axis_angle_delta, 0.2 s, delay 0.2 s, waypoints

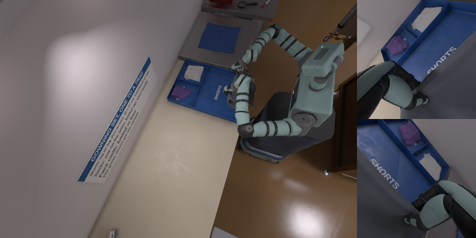R 516 -94 140, -22 0 -98, 98 -1 -22, 3, tips 13 23 104, 18 38 104, 4 38 105. L 517 88 139, -22 0 -98, -98 0 22, 3, tips 13 -24 105, 18 -40 105, 3 -39 105. Base. Camera 524 765 1213, 22 -33 -92, -93 -36 -10

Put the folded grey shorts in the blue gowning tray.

right position: 5.4 0.0 -3.0; rotation: -0.05 1.00 -0.01 2.0; gripper: 0.0; thumb: 0.6 4.4 -2.5; index: -0.5 -2.5 -1.8; middle: 0.1 -1.5 -1.0
left position: 5.4 0.0 -3.0; rotation: -0.07 0.99 0.12 2.1; gripper: 0.0; thumb: 0.7 -4.5 -2.7; index: -0.5 2.8 -1.9; middle: 0.2 1.6 -1.0
base: 0.0 -0.1 0.0
